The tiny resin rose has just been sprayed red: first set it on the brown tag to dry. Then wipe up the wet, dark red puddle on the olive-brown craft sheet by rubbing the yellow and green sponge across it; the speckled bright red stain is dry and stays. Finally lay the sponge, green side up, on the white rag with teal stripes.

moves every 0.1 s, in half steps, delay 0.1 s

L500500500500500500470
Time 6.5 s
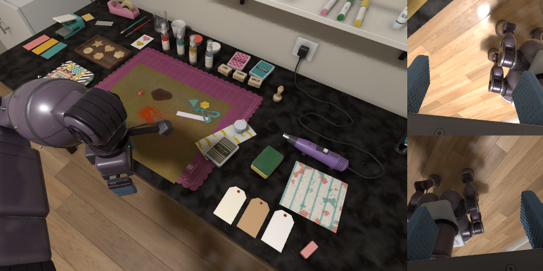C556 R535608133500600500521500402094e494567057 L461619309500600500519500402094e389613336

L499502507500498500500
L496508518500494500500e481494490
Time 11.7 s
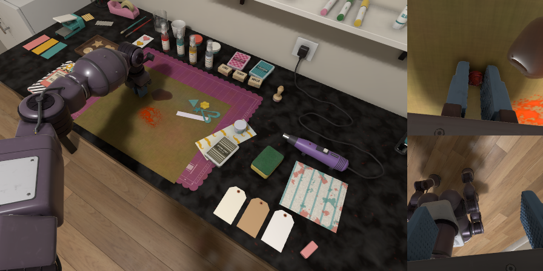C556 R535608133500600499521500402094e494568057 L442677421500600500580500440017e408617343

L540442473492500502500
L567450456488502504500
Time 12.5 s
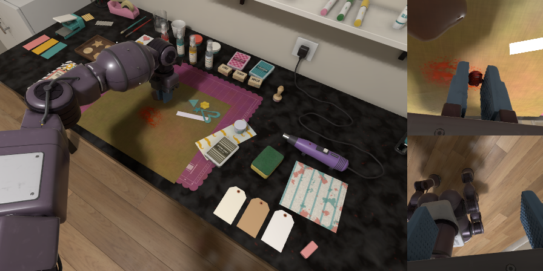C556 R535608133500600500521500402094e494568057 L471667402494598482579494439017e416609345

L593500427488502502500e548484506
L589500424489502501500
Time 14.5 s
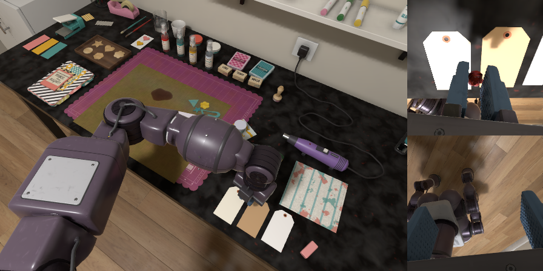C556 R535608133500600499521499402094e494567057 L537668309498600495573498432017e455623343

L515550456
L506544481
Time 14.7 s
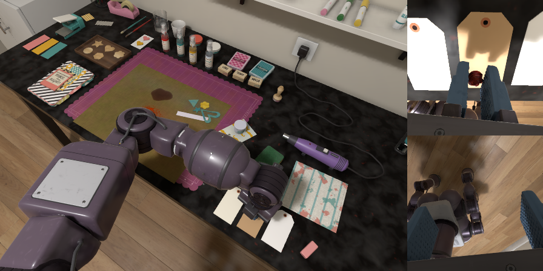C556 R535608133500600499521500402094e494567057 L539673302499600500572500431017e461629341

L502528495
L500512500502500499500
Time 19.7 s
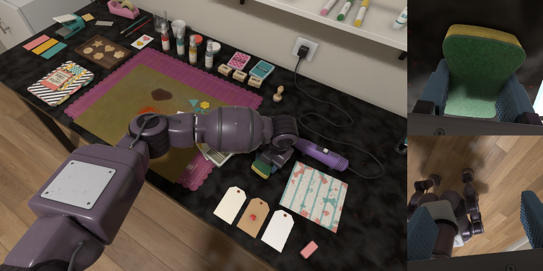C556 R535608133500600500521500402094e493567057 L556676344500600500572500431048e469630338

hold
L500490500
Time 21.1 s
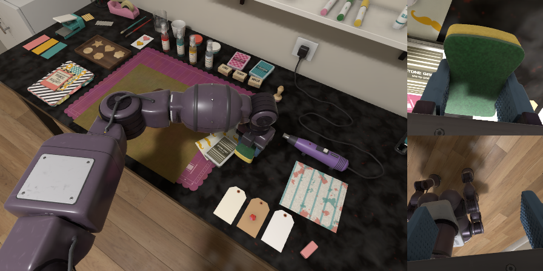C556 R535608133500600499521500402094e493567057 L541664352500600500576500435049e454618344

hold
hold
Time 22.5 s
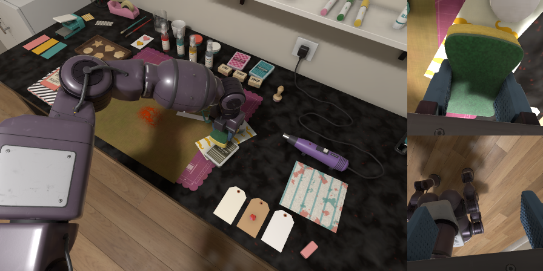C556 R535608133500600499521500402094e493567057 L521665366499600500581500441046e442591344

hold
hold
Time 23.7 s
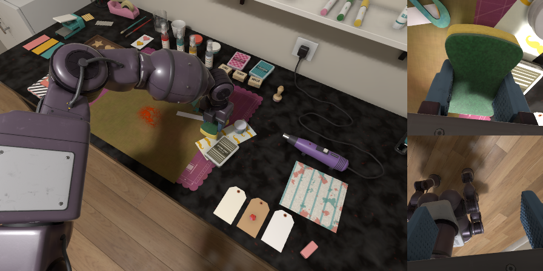C556 R535608133500600500521500402094e493567057 L512665375500600500584500446044e442583342

L424500580500490500500
L447500555
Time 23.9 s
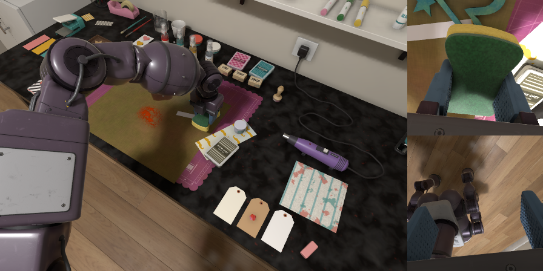C556 R535608133500600500521500402094e493567057 L504664383500600499585500448044e442578340

L479500524500498500505
L499498503
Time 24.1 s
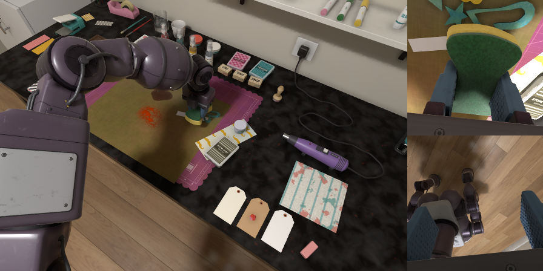C556 R535608133500600500521500402094e493567057 L499665388500600499587499450044e441577340

hold
L500500500
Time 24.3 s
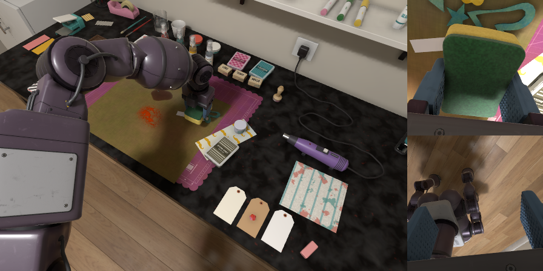C556 R535608133500600500521500402094e493567057 L499664389500600499586499450056e441577340

L494500505
L487500514500498500500
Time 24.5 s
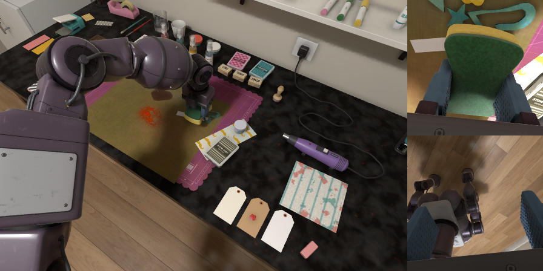C556 R535608133500600500521500402094e493567057 L499664389500600499586500450046e441577340

L471500531501494502500
L453500549501492502500
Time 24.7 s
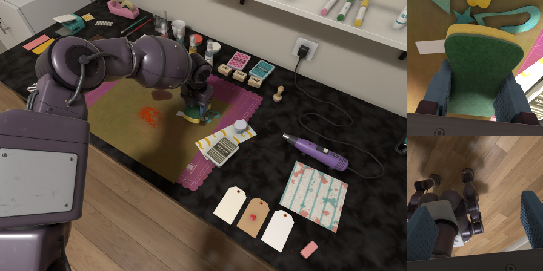C556 R535608133500600500521500402094e493567057 L498664390500600499587500450046e441577340

L436502567500492500500
L427502576500492500500
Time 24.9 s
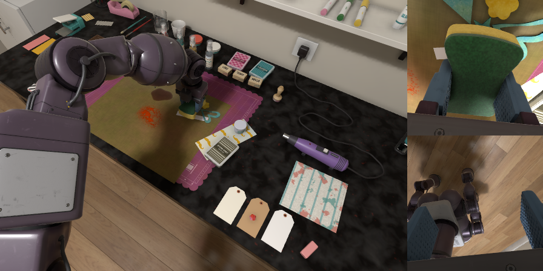C556 R535608133500600500521500402094e493567057 L492664396499600499588500453046e441577340

L424510580500492500500
L427522576502492499500
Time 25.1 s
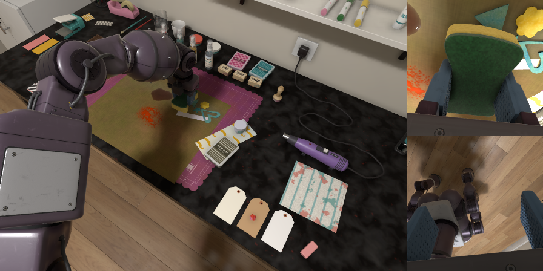C556 R535608133500600500521500402094e493567057 L485665404500600499590500456046e440579341

L440540563502494499500
L460552541501494502500
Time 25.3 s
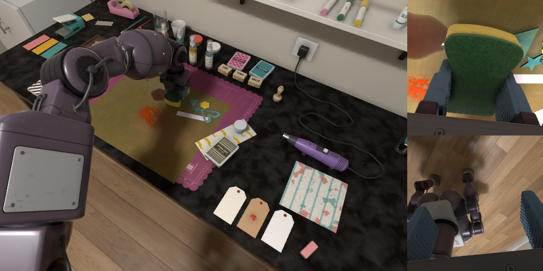C556 R535608133500600500521500402094e493567057 L478667411501600500591499458046e439584342

L482548518501496502500
L494534505
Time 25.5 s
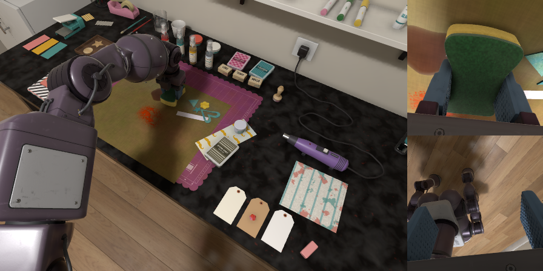C556 R535608133500600500521500402094e493567057 L474673415500600499592500460046e439591344

L500514500
hold
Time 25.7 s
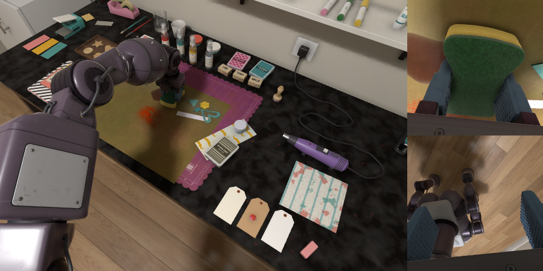C556 R535608133500600500521500402094e493567057 L474675415500600500592500460046e438594345

L500506500
hold
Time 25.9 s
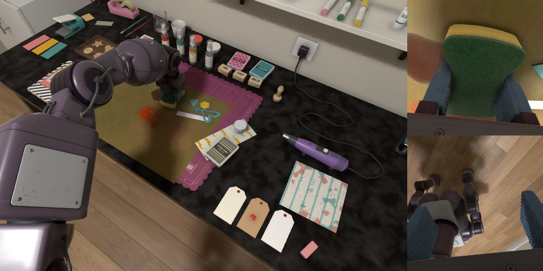C556 R535608133500600500521500402094e493567057 L474675415500600500592500460046e438594345

hold
L491500505
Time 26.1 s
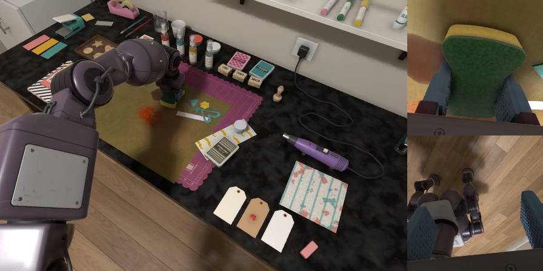C556 R535608133500600500521500402094e493567057 L474675415500600500592500460046e438594345

L480498508
L463498515
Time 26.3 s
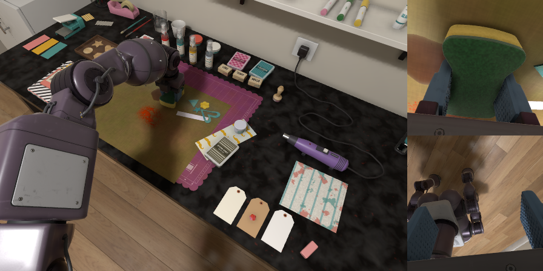C556 R535608133500600500521500402094e493567057 L473675416500600500592500460046e438594345

L450500521
L443500525
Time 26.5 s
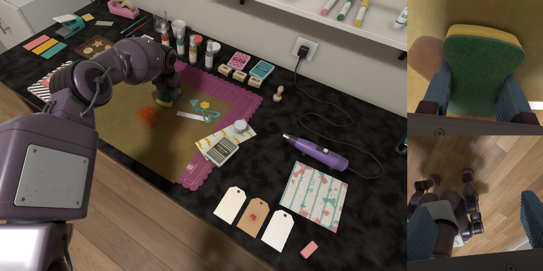C556 R535608133500600500521500402094e493567057 L469675417500600500592500460046e438594345

L441500526
L441500526
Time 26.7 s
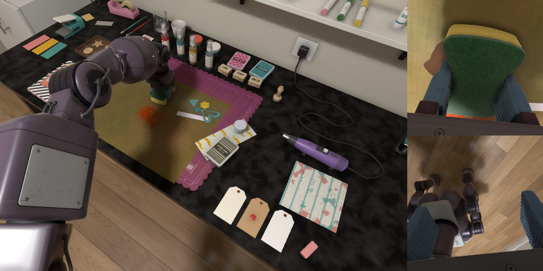C556 R535608133500600500521500402094e493567057 L463675420500600500592500460046e437595345

L443502525
L454502520
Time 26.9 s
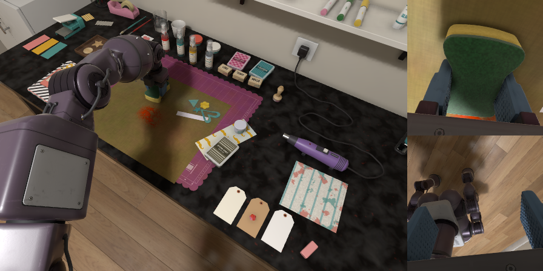C556 R535608133500600500521500402094e493567057 L457675423500600500592500460046e436596345

L471500513
L494500501
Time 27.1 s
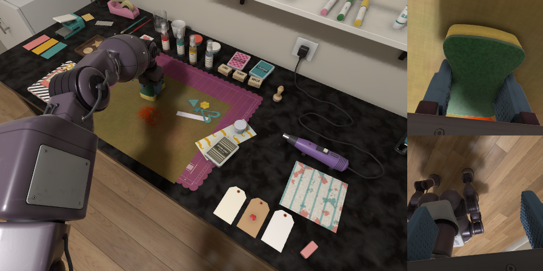C556 R535608133500600500521500402094e493567057 L453675424500600500592500460046e435598345

L514500493
L536500483
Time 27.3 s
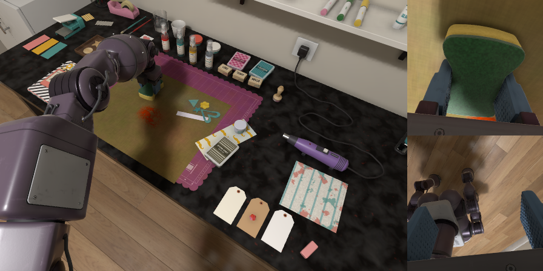C556 R535608133500600500521500402094e493567057 L453675424500600500592500460046e435599345

L550502479
L558502477
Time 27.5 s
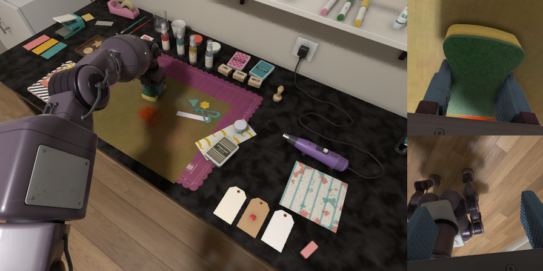C556 R535608133500600499521500402094e493567057 L457675423500600500592500460046e436597345

L560500476
L560500476
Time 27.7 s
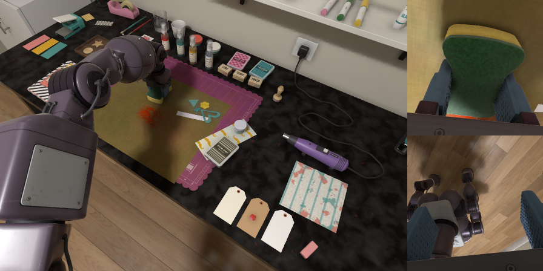C556 R535608133500600499521500402094e493567057 L463675420500600500592500460046e437595345

L557502475
L545502479
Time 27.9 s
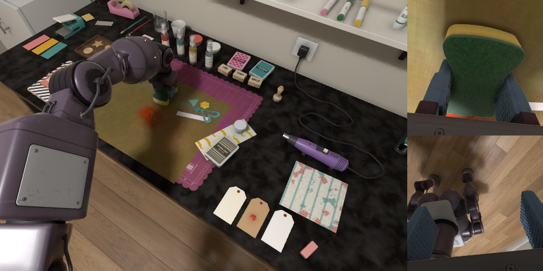C556 R535608133500600499521500402094e493567057 L468675418500600500592500460046e438594345

L531500486
L517500493
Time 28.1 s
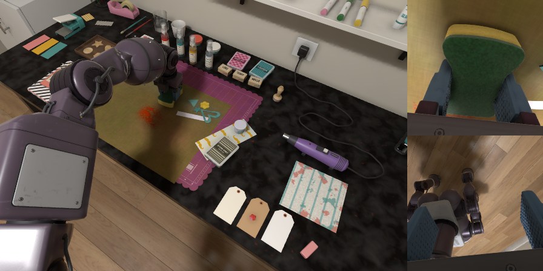C556 R535608133500600499521500402094e493567057 L473675416500600500592500460046e438594345

hold
hold
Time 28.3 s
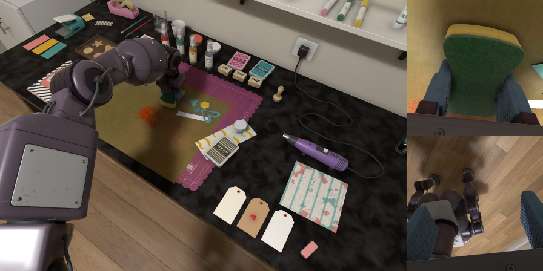C556 R535608133500600500521500402094e493567057 L474675415500600500592500460046e438594345

hold
hold
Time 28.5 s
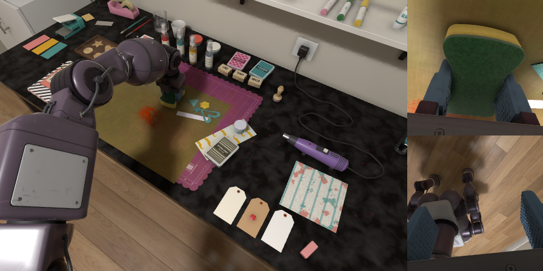C556 R535608133500600500521500402094e493567057 L474675415500600500592500460046e438594345

hold
L498504501
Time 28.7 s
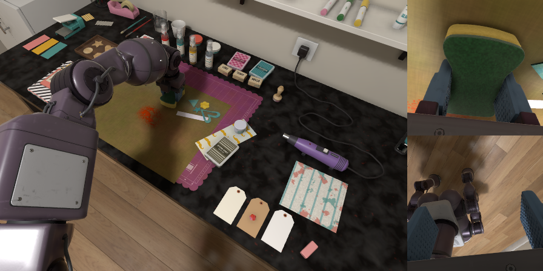C556 R535608133500600500521500402094e493567057 L474675415500600500592500460046e438594345

hold
hold
